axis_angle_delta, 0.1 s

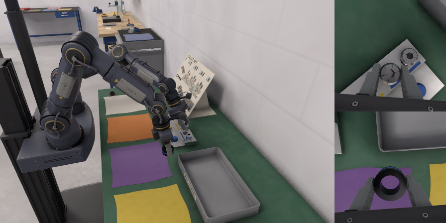R 479 -369 967, 18 0 -98, 0 -100 0, 49. L 633 -180 934, 35 -34 -87, -71 -70 -1, 32. Base. Camera 262 -1088 1596, 25 82 -51, 96 -29 0

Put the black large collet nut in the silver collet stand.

right position: 0.0 0.0 0.0; gripper: 3.9
left position: 0.0 0.0 -0.5; gripper: 0.0
base: 0.0 0.0 0.0
